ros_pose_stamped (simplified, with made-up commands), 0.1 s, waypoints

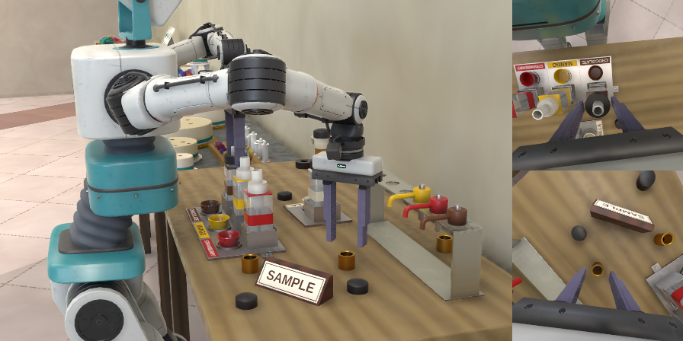R 437 -305 885, 0 0 -100, -70 71 0, 56. L 302 110 965, 0 0 -100, -5 100 0, 65. Base. Camera -25 -1520 1364, 22 94 -25, 97 -23 -3
right_pose: {position: {x: 0.4368, y: -0.3051, z: 0.8847}, orientation: {x: -0.378, y: 0.926, z: -0.001, w: 0.000}}
right_gripper: {position: 0.0556}
left_pose: {position: {x: 0.3018, y: 0.1095, z: 0.9652}, orientation: {x: 0.027, y: -1.000, z: -0.001, w: 0.001}}
left_gripper: {position: 0.0654}
base: {forward: 0.0000, left: 0.0000, turn_left: 0.000}

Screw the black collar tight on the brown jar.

right_pose: {position: {x: 0.4371, y: -0.3051, z: 0.8845}, orientation: {x: -0.378, y: 0.926, z: -0.001, w: 0.000}}
left_pose: {position: {x: 0.3017, y: 0.1093, z: 0.9659}, orientation: {x: 0.022, y: -1.000, z: -0.001, w: -0.002}}
left_gripper: {position: 0.0254}
